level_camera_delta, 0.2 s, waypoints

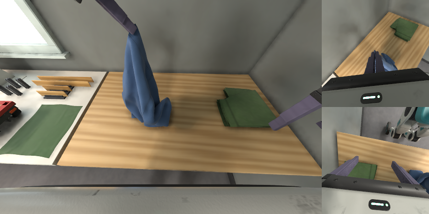R 388 265 143, 0 100 0, -100 0 0, 128. L -93 109 394, 48 76 43, 66 0 -75, 4. Base. Head 0 52. Camera 1328, 0 79 61, 100 0 0

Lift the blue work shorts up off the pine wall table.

R500500500 L505465495504501495502 B500500500 E499500
